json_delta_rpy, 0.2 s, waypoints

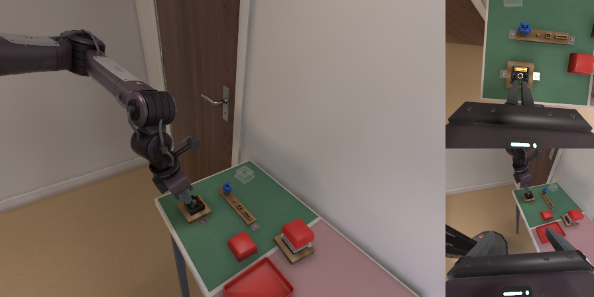R 359 -138 220, 12 75 -65, 99 -7 11, 110. L 448 195 69, 30 6 -95, 20 -98 0, 6. Camera 373 -240 529, 32 76 -56, 93 -37 2

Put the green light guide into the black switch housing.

{"right": {"position": {"x": 0.2, "y": -0.1, "z": -0.2}}, "left": {"position": {"x": 1.0, "y": -0.4, "z": -7.6}}}
